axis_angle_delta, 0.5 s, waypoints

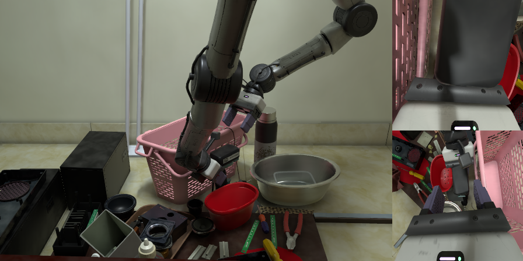R 169 -141 276, 33 67 -67, 90 -44 0, 62. L 214 -65 119, -29 -56 -77, -88 47 -1, 33. Base. Camera -82 942 788, 30 -85 -43, -95 -32 -3

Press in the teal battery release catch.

right position: 0.4 1.0 -1.9; rotation: 0.90 -0.42 -0.11 6.7
left position: -0.1 0.1 0.0; rotation: 0.72 0.07 -0.69 0.7; gripper: 0.0
base: 0.0 0.0 0.0
